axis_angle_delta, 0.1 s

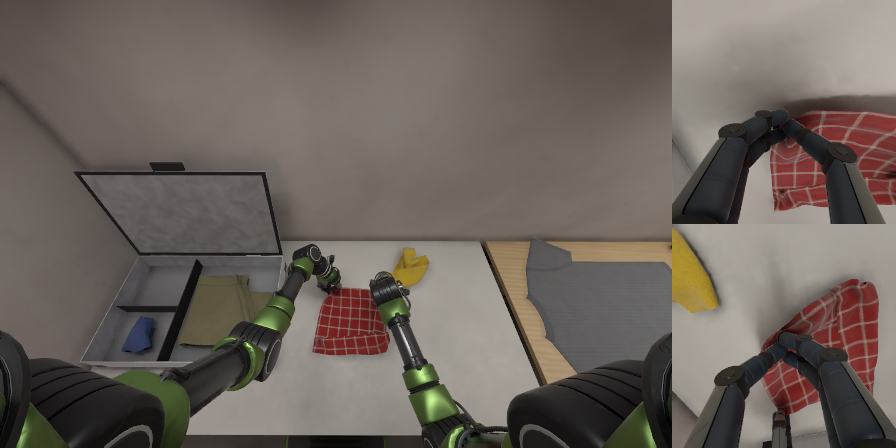R 463 -157 110, 0 0 -100, -98 21 0, 0, tips 0 -6 146, 12 4 148, -12 5 148. L 529 28 58, 3 0 -100, -25 -97 -1, 0, tips 0 8 145, 12 -4 147, -12 -4 147. Base. Head 0 52. Camera 109 0 1012, 62 0 -79, 0 -100 0

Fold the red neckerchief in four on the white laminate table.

right position: 1.3 0.5 2.5; rotation: 0.01 -0.53 0.85 2.3; thumb: 0.0 1.5 -0.8; index: 0.0 -1.2 -0.6; middle: 0.0 -1.3 -0.6
left position: -0.5 1.8 4.0; rotation: -0.09 -0.80 0.59 5.6; thumb: 0.0 -1.3 -0.6; index: 0.0 1.1 -0.5; middle: 0.0 0.9 -0.4
base: 0.0 0.0 0.0
